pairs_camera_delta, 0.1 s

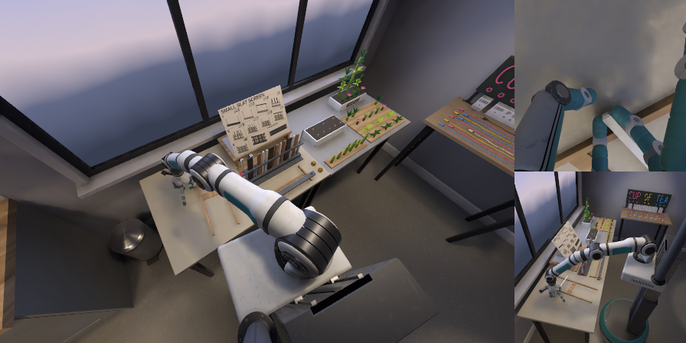R -414 88 1130, -1 55 83, 91 -35 24, 26, tips 0 -20 146, 112 -37 129, 13 17 147, -13 17 147, -113 -36 129. Base. Camera 1015, 0 -55 -83

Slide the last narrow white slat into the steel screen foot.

position x=+0 y=+0 z=-1 grip=-3 thumb thumb_x=+0 thumb_y=+1 thumb_z=-1 index index_x=-5 index_y=+2 index_z=+5 middle middle_x=-2 middle_y=-1 middle_z=-1 ring ring_x=+2 ring_y=-1 ring_z=-1 little little_x=+4 little_y=+1 little_z=+4 | base forward=+0 left=+0 turn_left=+0.0
